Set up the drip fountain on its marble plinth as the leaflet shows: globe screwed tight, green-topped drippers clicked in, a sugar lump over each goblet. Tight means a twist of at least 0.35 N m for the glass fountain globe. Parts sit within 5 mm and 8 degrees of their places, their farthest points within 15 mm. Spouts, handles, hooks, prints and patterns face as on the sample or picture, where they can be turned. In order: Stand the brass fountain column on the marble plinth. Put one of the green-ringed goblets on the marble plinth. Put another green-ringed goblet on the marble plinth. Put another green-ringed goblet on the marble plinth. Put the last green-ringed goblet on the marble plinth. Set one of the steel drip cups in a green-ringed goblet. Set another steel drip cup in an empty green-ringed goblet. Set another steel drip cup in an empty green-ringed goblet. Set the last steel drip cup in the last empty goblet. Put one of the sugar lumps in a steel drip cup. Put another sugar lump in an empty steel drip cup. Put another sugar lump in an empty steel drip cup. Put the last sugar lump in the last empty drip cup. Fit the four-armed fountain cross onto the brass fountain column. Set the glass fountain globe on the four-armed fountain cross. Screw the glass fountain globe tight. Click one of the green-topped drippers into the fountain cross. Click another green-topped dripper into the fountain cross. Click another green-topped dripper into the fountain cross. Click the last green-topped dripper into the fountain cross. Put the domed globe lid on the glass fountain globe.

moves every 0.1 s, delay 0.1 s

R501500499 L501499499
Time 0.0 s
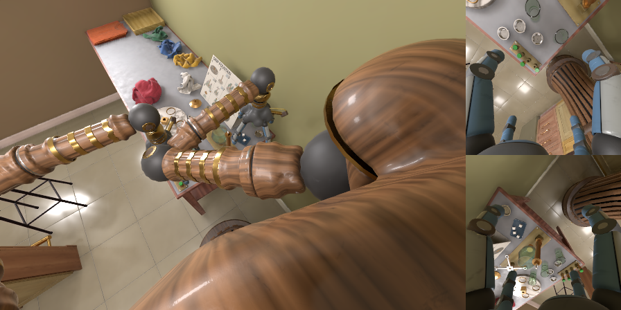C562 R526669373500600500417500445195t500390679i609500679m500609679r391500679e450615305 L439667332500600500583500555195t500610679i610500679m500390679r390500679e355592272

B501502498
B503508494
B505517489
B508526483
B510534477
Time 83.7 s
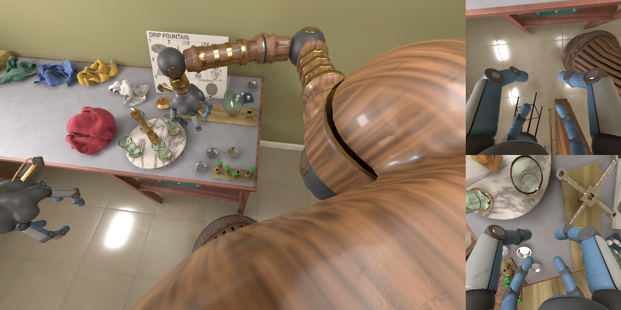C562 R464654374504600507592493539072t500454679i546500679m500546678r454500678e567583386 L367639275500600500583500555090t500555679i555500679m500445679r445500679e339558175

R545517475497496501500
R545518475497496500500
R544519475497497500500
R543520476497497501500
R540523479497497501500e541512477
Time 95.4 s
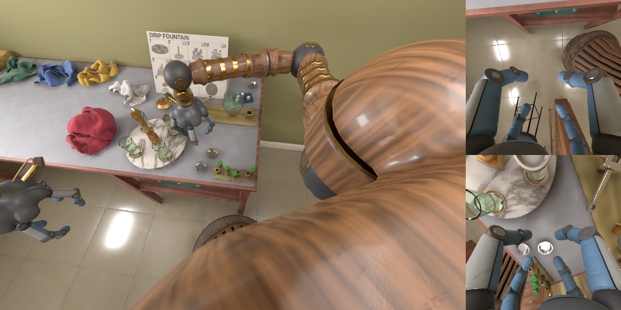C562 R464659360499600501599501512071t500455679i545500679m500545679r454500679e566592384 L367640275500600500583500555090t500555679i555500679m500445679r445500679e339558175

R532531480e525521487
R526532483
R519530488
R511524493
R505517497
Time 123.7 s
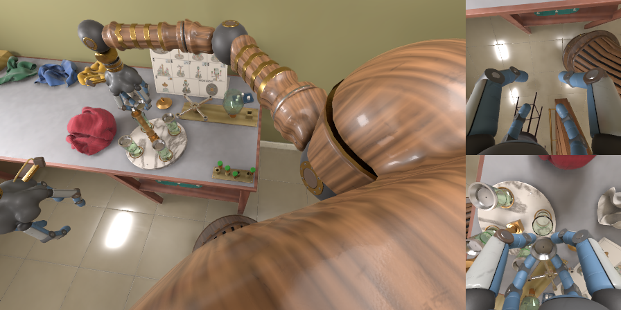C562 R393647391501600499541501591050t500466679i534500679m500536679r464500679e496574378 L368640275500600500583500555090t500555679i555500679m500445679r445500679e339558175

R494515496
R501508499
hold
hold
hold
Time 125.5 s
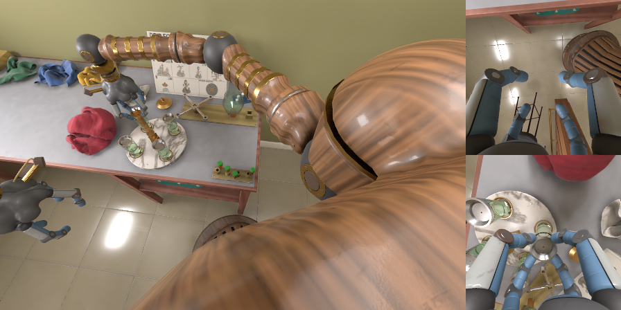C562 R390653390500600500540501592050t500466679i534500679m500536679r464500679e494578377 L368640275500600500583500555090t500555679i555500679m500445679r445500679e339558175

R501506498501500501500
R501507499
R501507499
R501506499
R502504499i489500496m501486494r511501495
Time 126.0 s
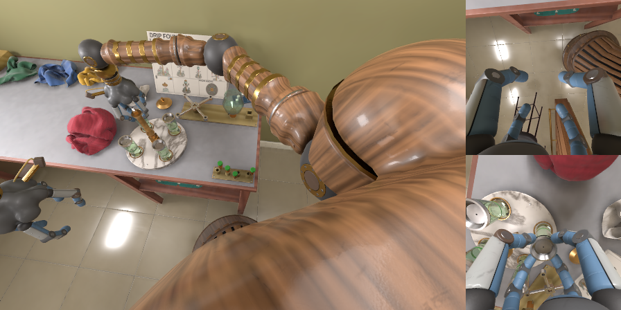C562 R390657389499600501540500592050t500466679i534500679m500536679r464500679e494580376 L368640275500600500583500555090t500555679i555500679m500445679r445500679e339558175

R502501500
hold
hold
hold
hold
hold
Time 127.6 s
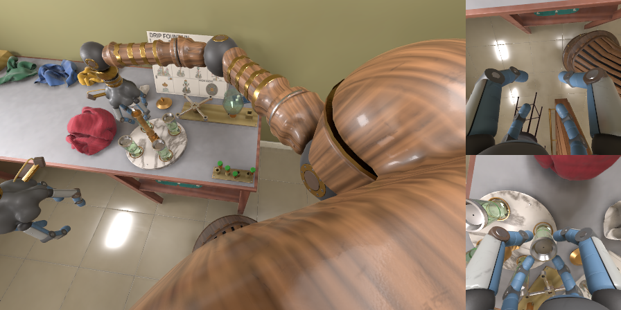C562 R390658389499600501540500592070t500455679i543500679m500545679r455500678e495580376 L368640275500600500583500555090t500555679i555500679m500445679r445500679e339558175

R502496499t500505500i495500500m500495500r503500501
R502488499t500511500i489500500m500489500r509500500
R503479501t500513500i487500500m500487500r513500500
R508475508500499500500t500513499i487500499m500486499r513500499
R516476516t500513499i486500499m500486499r513500499
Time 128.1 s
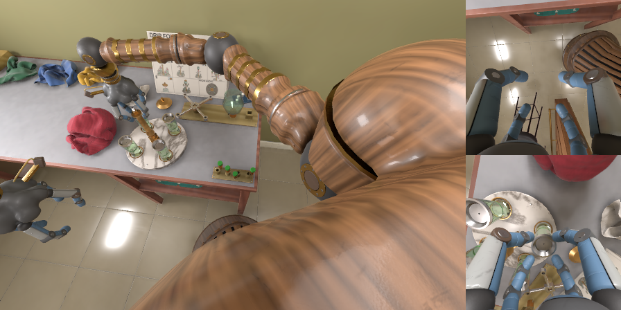C562 R390652390499600501540500592051t500466679i535500680m500536680r463500679e496576378 L368640275500600500583500555090t500555679i555500679m500445679r445500679e339558175

R527480526500499500500t500512500i488500500m500487500r513500500
R535485533t500504500i495500500m500494500r511500500
R540489536500499500500t500504500i495500500m500495500r505500500
R542493533i497500499m500497499r502500499
R544495531500499500500t500505498i493500497m500493497r505500497
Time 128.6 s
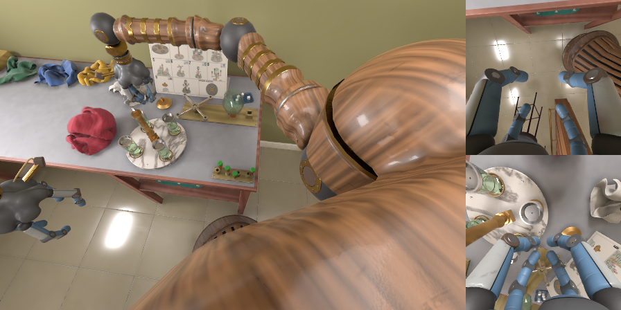C562 R407643406499600501538499593025t500478679i523500679m500523679r477500679e513572385 L368640275500600500583500555090t500555679i555500679m500445679r445500679e339558175

R544496530500498499500t500501500i499500500m500499500r502500500e532503508
R545497530500498499500t500502499i496500498m500496498r504500498
R546499528t500504498i494500497m500493497r507500497
R547499527500499500500t500499501i501500501m500501501r500500501
R548499525499498500500r498500502
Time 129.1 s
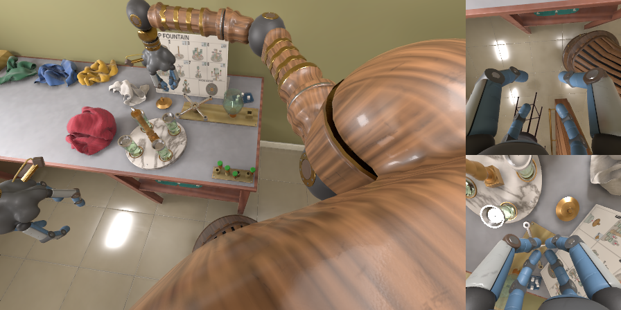C562 R431642422499600501535499594014t500482677i516500676m500516676r483500676e534572389 L368639275500600500583500555090t500555679i555500679m500445679r445500679e339558175

R549499523t500497502
R549500522500498499500
R550501520
R551502519500499500500i501500500m500501500
R551503518500498500500e533506497
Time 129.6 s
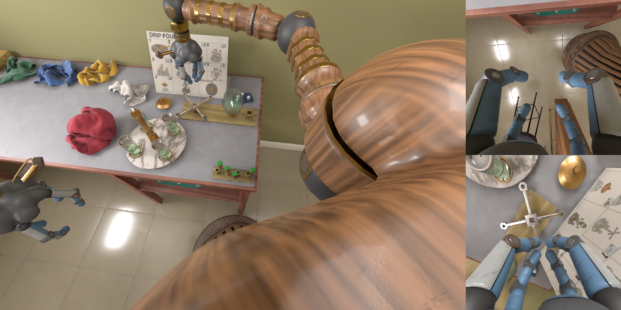C562 R458642435499600501532499595021t500480679i520500679m500520679r480500679e556572389 L368639275500600500583500555090t500555679i555500679m500445679r445500679e339558175

R552503516e534506495
R552504514500498499500e533504494
R552504513
R552506511500499500500
R552507509500499500500
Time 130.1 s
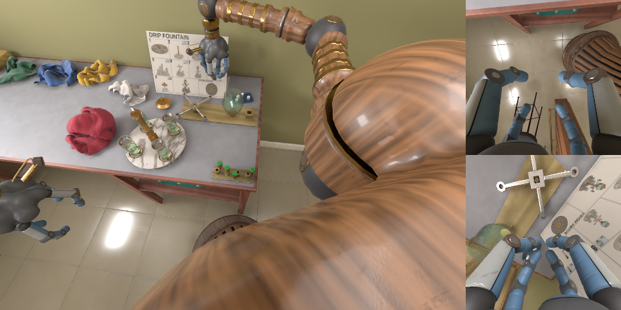C562 R486645443499600501529499596021t500479679i521500679m500521679r480500679e577574385 L368639275500600500583500555090t500555679i555500679m500445679r445500679e338558175

R552509507500498499500
R551511505
R550516504499499500500
R547521502499499500500e527514485
R539526500500499500500e521516487
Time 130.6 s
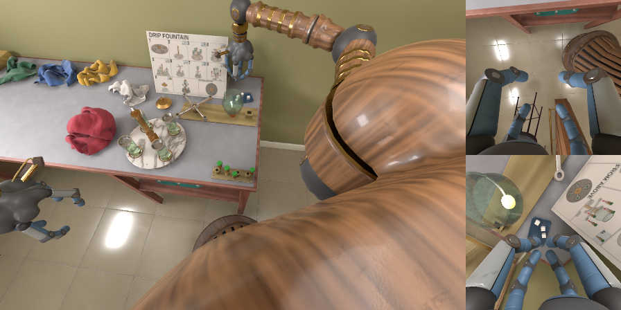C562 R514652447499600500526500596021t500479679i521500679m500521679r480500679e595578377 L367639275500600500583500555090t500555679i555500679m500445679r445500679e338558175

R529528498e514515490
R516524498500499499500e505514494
R506517498
R501508499
hold
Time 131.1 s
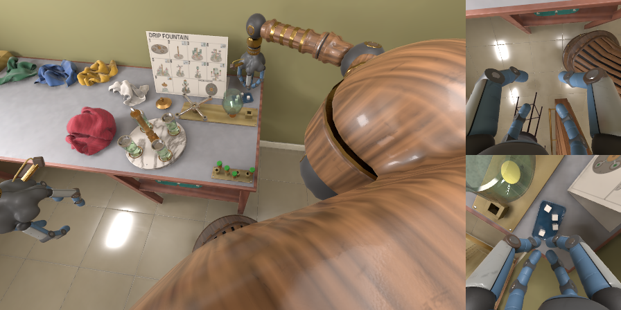C562 R525665446500600500525500597022t500479679i521500679m500521679r480500679e599584373 L367639275500600500583500555090t500555679i555500679m500445679r445500679e338558175

hold
hold
hold
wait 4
R499499499
R498499498
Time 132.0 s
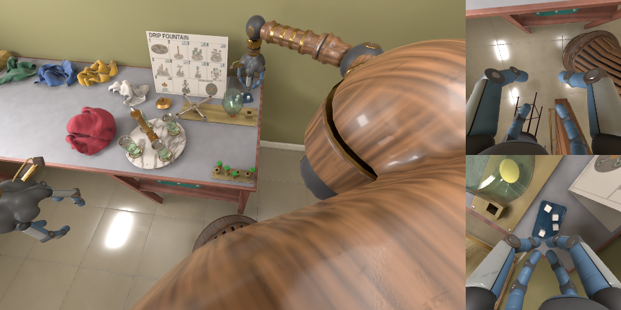C562 R524665447500600500525500597022t500479679i521500679m500521679r480500679e599584374 L367639275500600500583500555090t500555679i555500679m500445679r445500679e338558175

hold
hold
hold
R501497499500504500500
R501496499500508500500
R500495499500512500500
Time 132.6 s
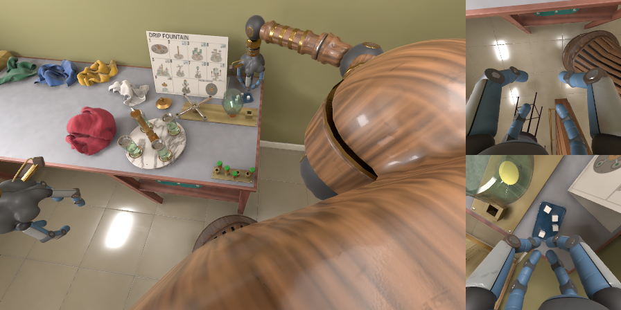C562 R524664446500600500529500596022t500479679i521500679m500521679r480500679e599584374 L367639275500600500583500555090t500555679i555500679m500445679r445500679e338558175

R500494499500516500500
R500494499501518500500
R501494499501518500500
R501494498500518500500
R500494498500518500500
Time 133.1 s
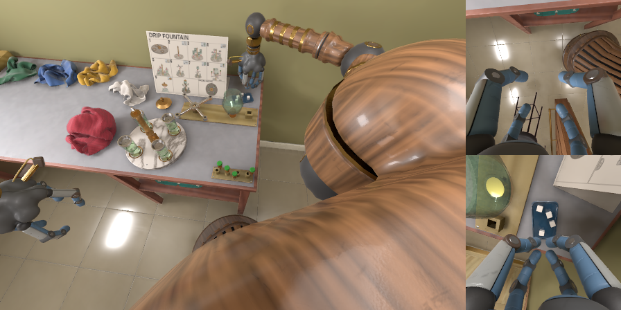C562 R524662446500600501557499582022t500479679i521500679m500521679r480500679e600583373 L367639275500600500583500555090t500555679i555500679m500445679r445500679e338558175

R500496498500518500500
R500497497500518500500
R500500497500518501500
R501502498500518501500e498509499
R501504498500518500500
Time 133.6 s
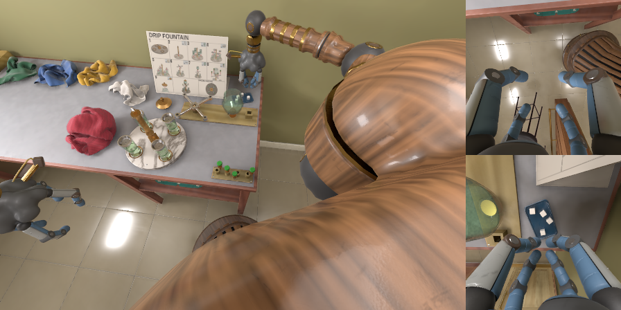C562 R524661445500600501582500557022t500479679i521500679m500521679r480500679e600585373 L367639275500600500583500555090t500555679i555500679m500445679r445500679e338558175

R501504499500518500500
R500504499500518500500
R500504499500517500500
R500504498500516500500
R501503498500515500500
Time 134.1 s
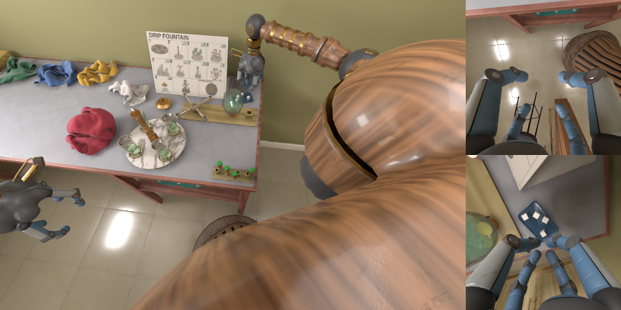C562 R524664445500600500597500526022t500479679i521500679m500521679r480500679e600588372 L367639275500600500583500555090t500555679i555500679m500445679r445500679e338558175

R501502499500511500500
R500501499500507500500
R500500499
hold
hold
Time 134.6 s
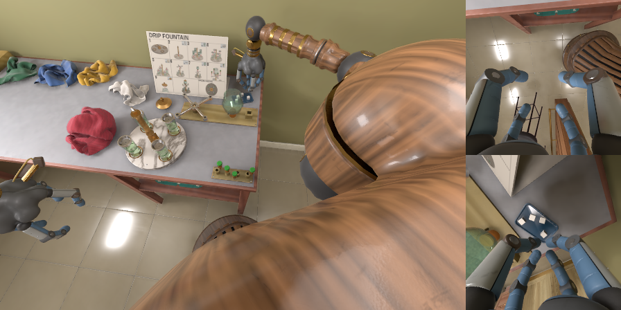C562 R524665445500600500599500511022t500479679i521500679m500521679r480500679e599589372 L367639275500600500583500555090t500555679i555500679m500445679r445500679e338558175

hold
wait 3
R500507499
R500516499
R501525499500501500500e494517498
R502529499
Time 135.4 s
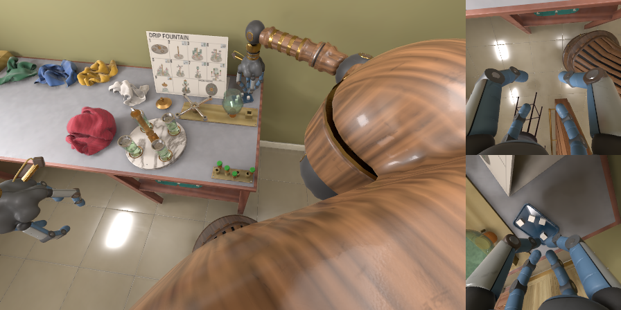C562 R524672445500600500599500511022t500479679i521500679m500521679r480500679e598593372 L367639275500600500583500555090t500555679i555500679m500445679r445500679e338558175

R501526499501501499500
R500520499
R501513499
R501509499
hold
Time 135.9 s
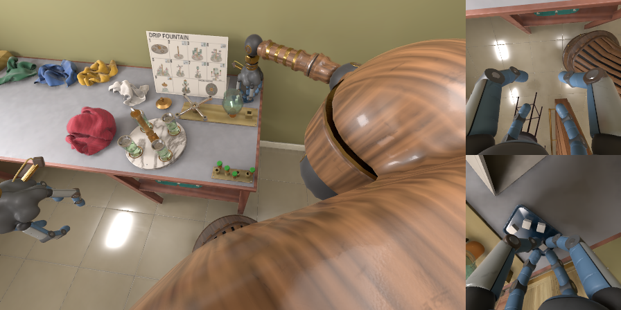C562 R525682445501600500599499510022t500479679i521500679m500521679r480500679e597598371 L367639275500600500583500555090t500555679i555500679m500445679r445500679e338558175

R500501499
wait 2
Rt500503500i497500500m500497500r502500500
Rt500505500i495500500m500495500r505500500
Rt500505500m500495500
Rt500505500i495500500m500494500r505500500
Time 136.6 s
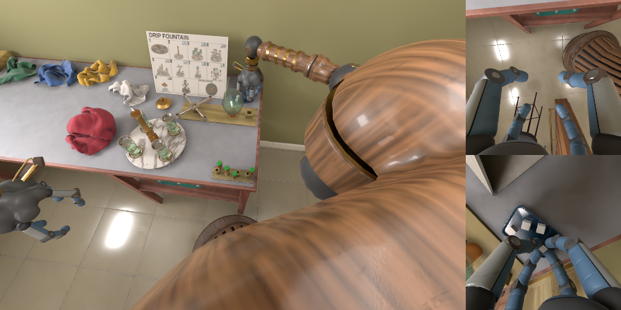C562 R525683445501600500599499510014t500483679i517500679m500517679r483500679e597598371 L367639275500600500583500555090t500555679i555500679m500445679r445500679e338558175

Ri494500500m500497500r505500500
R500498499t500502498i497500498m500496498r503500498
R500491499500499500500t500505496i493500495m500492495r508500495
R500482499500498500500t500507495i491500493m500489493r510500493
R499467497500495501500i491500495m500491495r509500495
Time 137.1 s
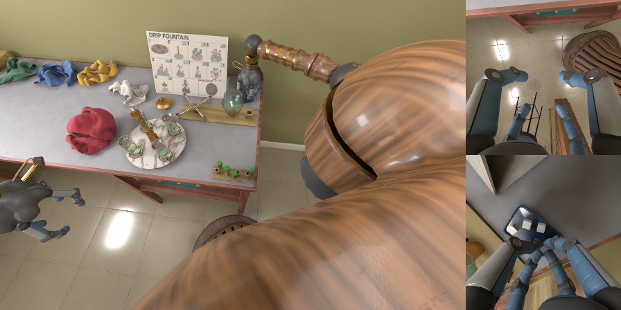C562 R525679445501600501599499512011t500485678i515500679m500515679r485500679e597596371 L367639275500600500583500555090t500555679i555500679m500445679r445500679e338558175

R496456495500492501500t500506497
R490450492500490500500e500477507
R484450488499489500500e496479508
R478454483499488500500
R473459479499487500500
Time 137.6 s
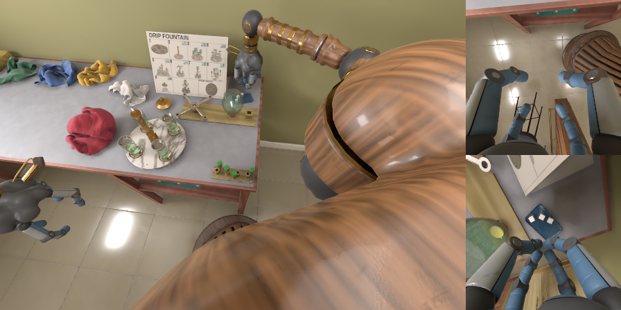C562 R518654440500600501595500530011t500485678i515500679m500515679r485500678e599584374 L367639275500600500583500555090t500555679i555500679m500445679r445500679e338558175

R469465474499487500500
R466471469499487500500
R464478466500487500500
R463484464500486500500e481496510
R463489463499486500500e479499510
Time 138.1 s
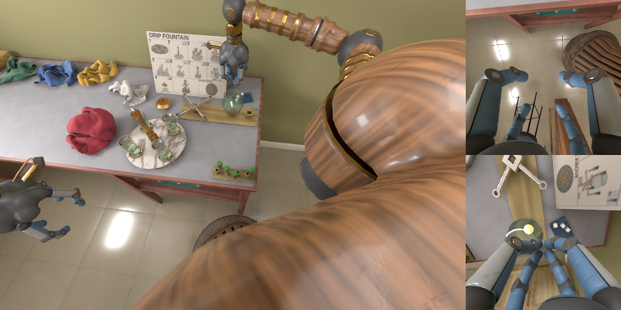C562 R499640424500600501584499554011t500485678i515500679m500515679r485500678e593577378 L367639275500600500583500555090t500555679i555500679m500445679r445500679e338558175

R462493462499486500500e475499511
R462496461499487500500e476501510
R463498460499487500500
R464500460499486501500
R464502460499486501500
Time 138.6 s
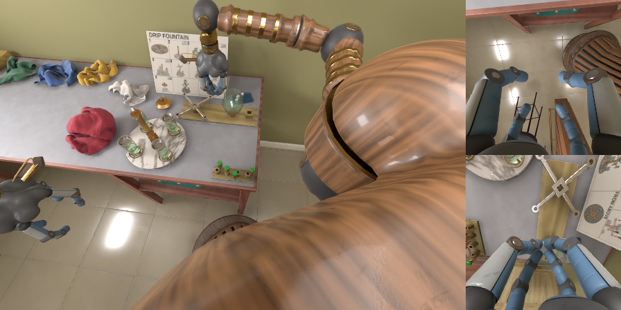C562 R478638402500600500567499574011t500485678i515500679m500515679r485500678e580576384 L367639275500600500583500555090t500555679i555500679m500445679r445500679e338558175

R464503460499487500500
R464503460500487500500e465507508
R464504460500487501500
R464505461499487501500
R464504461499487501500
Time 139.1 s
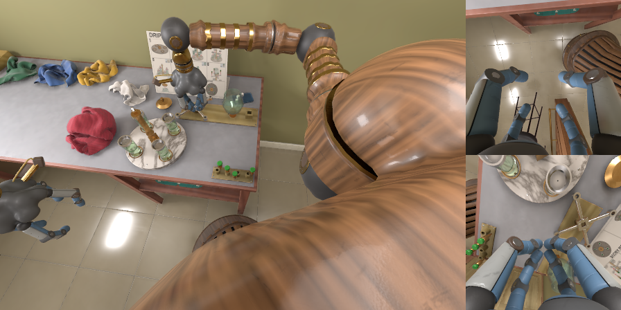C562 R457640381500600500546500589011t500485678i515500679m500515679r485500678e561578388 L367639275500600500583500555090t500555679i555500679m500445679r445500679e338558175

R464504461500488501500
R463505462500489500500
R463505463499489500500e453506499
R462505464499489501500e452508496
R463507465500490501500
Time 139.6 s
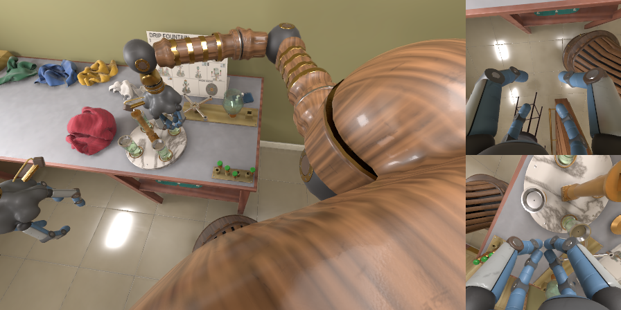C562 R436643360501600500526500597011t500485678i515500679m500515679r485500678e536579389 L368640275500600500583500555090t500555679i555500679m500445679r445500679e339558175

R466510468500491501500
R470513473500492501500
R480514483500494501500
R491513492500496501500
R499508497
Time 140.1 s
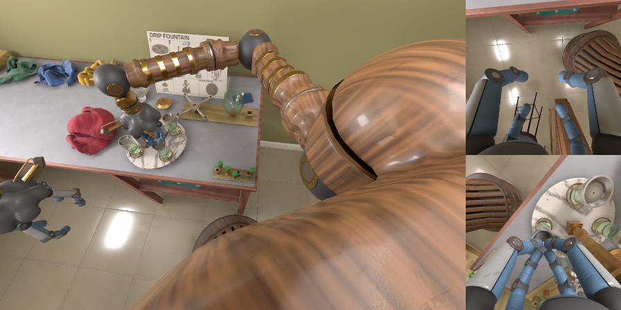C562 R422651348501600500513500599011t500485678i515500679m500515679r485500678e519582386 L368640275500600500583500555090t500555679i555500679m500445679r445500679e339558176

hold
R502499500
hold
hold
hold
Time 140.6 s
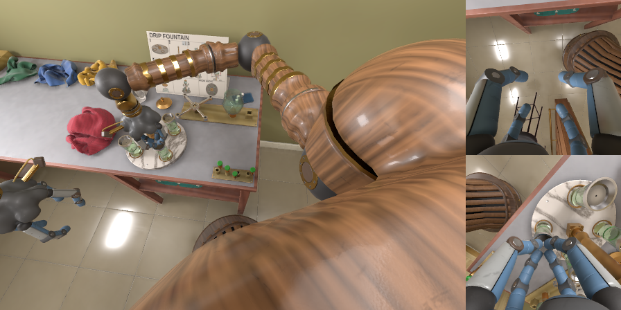C562 R421651348500600500512500599011t500485678i515500679m500515679r485500678e519582385 L368640275500600500583500555090t500555679i555500679m500445679r445500679e339558175

hold
hold
hold
R502499500
R503499500
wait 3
R501504500
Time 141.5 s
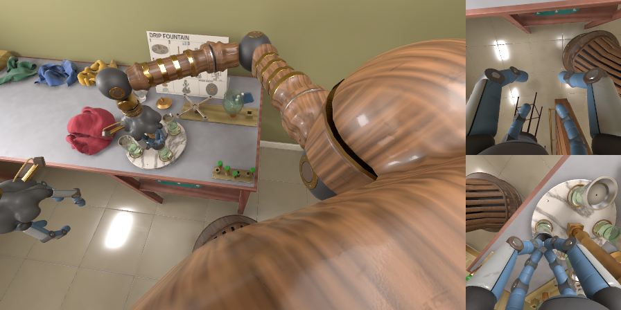C562 R422651348500600500512500599011t500485678i515500679m500515679r485500678e520582385 L368640275500600500583500555090t500555679i555500679m500445679r445500679e339558175

R501509500
R501510500
R502508500
R502505499
hold
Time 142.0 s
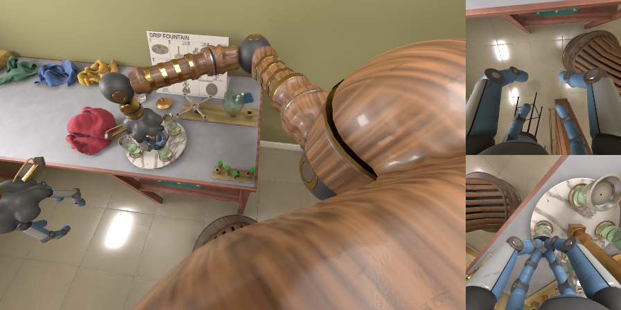C562 R422656348500600500512500599011t500485678i515500678m500515679r485500678e520584385 L368640275500600500583500555090t500555679i555500679m500445679r445500679e339558175

Rt500505498m499491495r508499496
hold
Rt500504498i494500497m499493496r506499497
Rt500501499i498500499m500498499r502500499
R501499500t500500499i501500500m500501500r500501500
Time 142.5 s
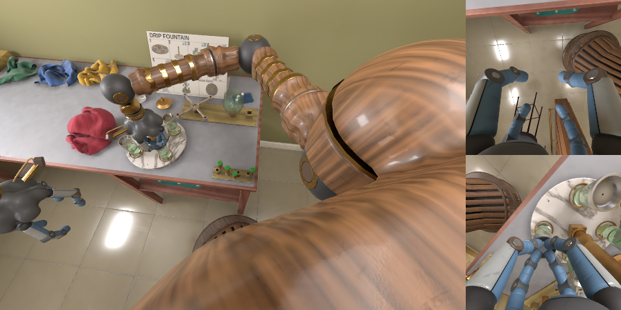C562 R422656348500600500512500599011t500485679i515500678m500515679r485500679e520584385 L368640275500600500583500555090t500555679i555500679m500445679r445500679e339558175

Rt500499500i502500500m500502500r499500500
Rt500498500i502500500m500502500r498500500
R502496500t500497500i503500500m500503500r497500500e499504499
R502494500t500496500i504500500m500504500r496500500e500501500
R501495500m500503500e498499500
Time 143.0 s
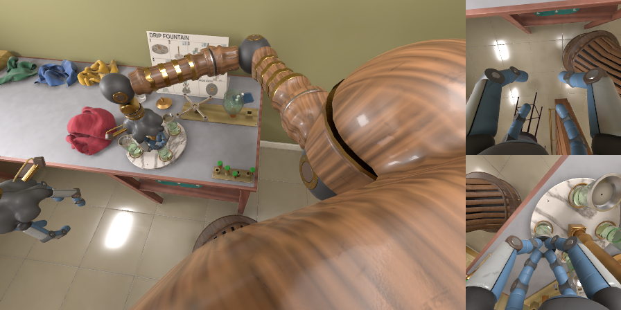C562 R422655348500600500512500599016t500482679i518500678m500518679r482500679e520584385 L368640275500600500583500555090t500555679i555500679m500445679r445500679e339558175

hold
hold
hold
R502490499
R503480501500501500500
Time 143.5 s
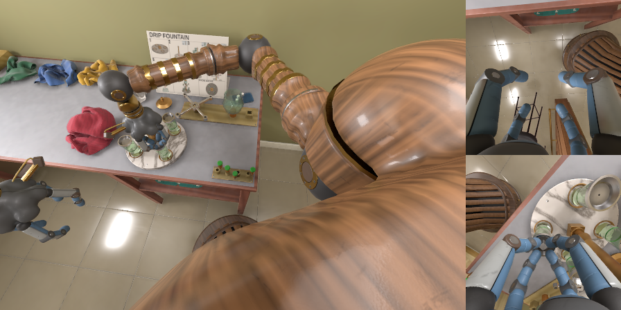C562 R422652348500600500512500599020t500480678i520500678m500520679r480500679e520583385 L368639275500600500583500555090t500555679i555500679m500445679r445500679e339558175

R509475508499504501500
R517474516499506501500
R527477526499508502500
R533482533498510502500
R535486536498511502500e544502504
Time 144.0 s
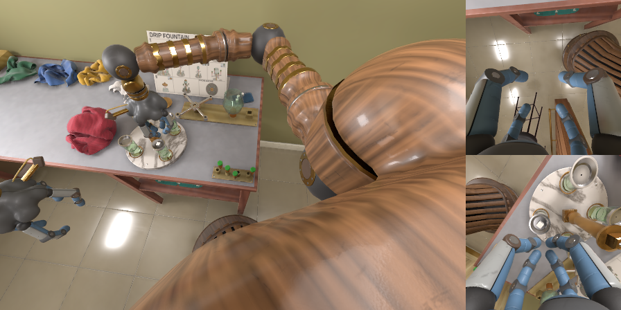C562 R432640359497600498525503597021t500480678i520500678m500520679r480500679e535578389 L368639275500600500583500555090t500555679i555500679m500445679r445500679e339558175

R535489536498511501500
R535492536498511501500
R535493536498511501500
R536494536497512502500
R537495537497512502500
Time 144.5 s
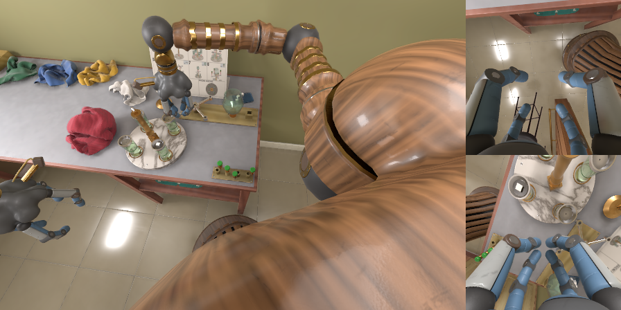C562 R451635379493600495545508589021t500480678i520500678m500520679r480500679e560579388 L368640275500600500583500555090t500555679i555500679m500445679r445500679e339558175

R537496537498512501500e536506493
R536497537498513501500
R536498537497513501500
R536498537497512501500
R535499536497512501500
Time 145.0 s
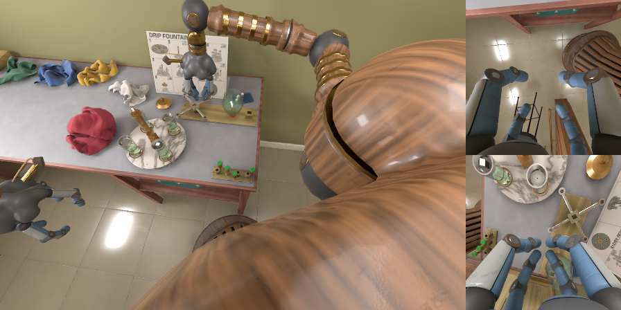C562 R470634400488599491565515575021t500480678i520500678m500520679r480500679e579581383 L367639275500600500583500555090t500555679i555500679m500445679r445500679e338558175

R535501536497513501500
R536502537497513501500
R536504537497512501500e517506492
R535507536497512501500e513508493
R535511535497512500500
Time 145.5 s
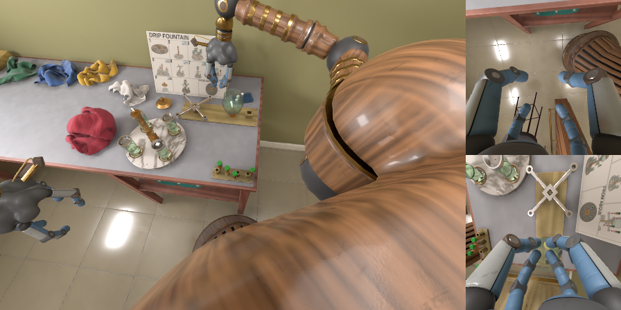C562 R489636420483598487580521556021t500480678i520500678m500520679r480500679e591583378 L367639275500600500583500555090t500555679i555500679m500445679r445500679e338558175

R534515534497511500500
R532520532497511500500
R528528528497511500500
R523534523497510500500
R516537516498508500500
